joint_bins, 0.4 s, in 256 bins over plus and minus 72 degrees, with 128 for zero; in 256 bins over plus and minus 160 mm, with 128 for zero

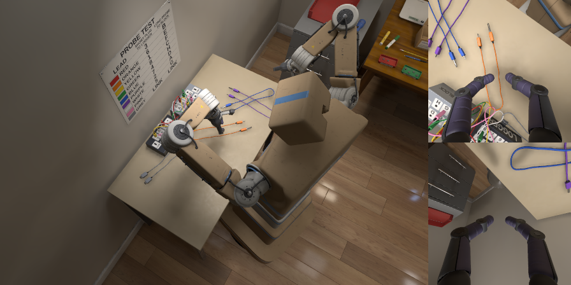R joints 143 34 -146 145 -65 -24 123, 384 -374 156, 53 -27 -80, 45 89 0, 21, tips 0 -19 146, 0 18 146. L joints 117 15 -110 103 -55 26 146, 356 63 140, -10 -27 -96, -79 60 -9, 20, tips 0 19 146, 0 -18 146. Torso joints 451. Base. Camera -131 543 1389, 32 -28 -90, -69 -73 -2

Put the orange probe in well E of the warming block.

128 128 128 128 128 127 128 41 128 128 128 128 128 128 86 138 134 114 159 133 127 40 128 128 128 128 128 128 129 128 128 128
